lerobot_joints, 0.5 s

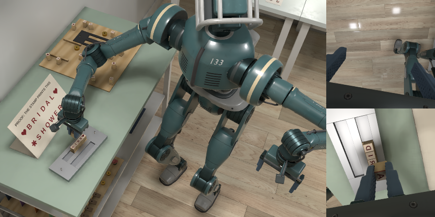R joints 52 40 -48 87 -127 105 24, 513 -296 98, 1 -13 -99, 14 -98 13, 17. L joints -39 84 65 120 100 -115 27, 296 433 302, 0 0 -100, 0 -100 0, 110. Torso joints 380. Base. Camera 1044 499 1456, -50 -35 -79, -63 78 5
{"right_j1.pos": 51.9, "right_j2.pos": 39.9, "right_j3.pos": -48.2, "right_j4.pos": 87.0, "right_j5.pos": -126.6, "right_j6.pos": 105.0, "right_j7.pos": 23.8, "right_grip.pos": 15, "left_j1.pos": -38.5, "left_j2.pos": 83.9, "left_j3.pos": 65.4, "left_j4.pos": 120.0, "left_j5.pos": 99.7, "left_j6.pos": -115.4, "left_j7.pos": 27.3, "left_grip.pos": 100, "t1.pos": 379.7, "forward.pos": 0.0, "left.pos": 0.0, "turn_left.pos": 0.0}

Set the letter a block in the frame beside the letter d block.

{"right_j1.pos": 56.1, "right_j2.pos": 30.0, "right_j3.pos": -52.4, "right_j4.pos": 68.7, "right_j5.pos": -131.2, "right_j6.pos": 97.7, "right_j7.pos": 19.9, "right_grip.pos": 0, "left_j1.pos": -38.5, "left_j2.pos": 83.9, "left_j3.pos": 65.4, "left_j4.pos": 120.0, "left_j5.pos": 99.7, "left_j6.pos": -115.4, "left_j7.pos": 27.2, "left_grip.pos": 100, "t1.pos": 379.7, "forward.pos": -0.1, "left.pos": 0.0, "turn_left.pos": 0.0}
